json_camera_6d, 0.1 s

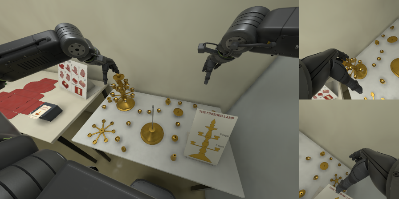R 238 -103 425, 0 70 71, 32 -68 66, 81, tips 13 -10 103, 18 89 104, 3 90 105, -11 90 102, -24 88 86. L -182 -110 479, 0 70 71, -32 68 -66, 81, tips 13 10 103, 18 -89 104, 3 -90 105, -11 -90 102, -24 -88 86. Base. Camera 1439, 0 -70 -72
{"right": {"position": [0.238, -0.103, 0.425], "rotation": [-0.949, -0.226, 0.222, 0.317, -0.678, 0.663], "gripper": 0.081, "thumb": [0.013, -0.010, 0.103], "index": [0.018, 0.089, 0.104], "middle": [0.003, 0.090, 0.105], "ring": [-0.011, 0.090, 0.102], "little": [-0.024, 0.088, 0.086]}, "left": {"position": [-0.182, -0.110, 0.479], "rotation": [0.949, 0.226, -0.221, -0.316, 0.678, -0.663], "gripper": 0.081, "thumb": [0.013, 0.010, 0.103], "index": [0.018, -0.089, 0.104], "middle": [0.003, -0.090, 0.105], "ring": [-0.011, -0.090, 0.102], "little": [-0.024, -0.088, 0.086]}, "base": [0.000, 0.000, 0.000]}

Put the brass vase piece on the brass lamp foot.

{"right": {"position": [0.237, -0.102, 0.423], "rotation": [-0.949, -0.226, 0.221, 0.317, -0.680, 0.662], "gripper": 0.081, "thumb": [0.013, -0.010, 0.103], "index": [0.018, 0.089, 0.104], "middle": [0.003, 0.090, 0.105], "ring": [-0.011, 0.090, 0.102], "little": [-0.024, 0.088, 0.086]}, "left": {"position": [-0.182, -0.110, 0.477], "rotation": [0.949, 0.226, -0.221, -0.316, 0.679, -0.662], "gripper": 0.081, "thumb": [0.013, 0.010, 0.103], "index": [0.018, -0.089, 0.104], "middle": [0.003, -0.090, 0.105], "ring": [-0.011, -0.090, 0.102], "little": [-0.024, -0.088, 0.086]}, "base": [0.005, 0.000, -0.009]}
